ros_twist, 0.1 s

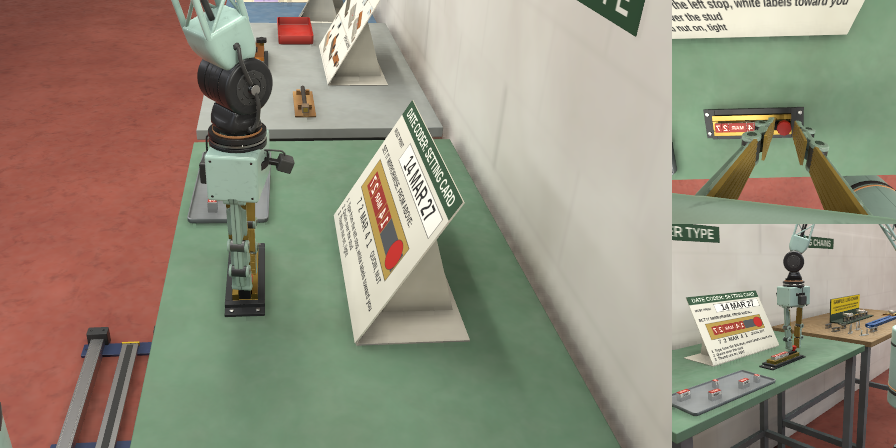R 354 -450 68, 0 0 -100, -99 16 0, 37. Camera -664 -506 758, 86 -8 -51, -8 -100 2

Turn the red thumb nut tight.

twist: {linear: {x: 0.000, y: 0.000, z: 0.000}, angular: {x: 0.00, y: 0.00, z: 0.00}}
gripper: {position: 0.018}
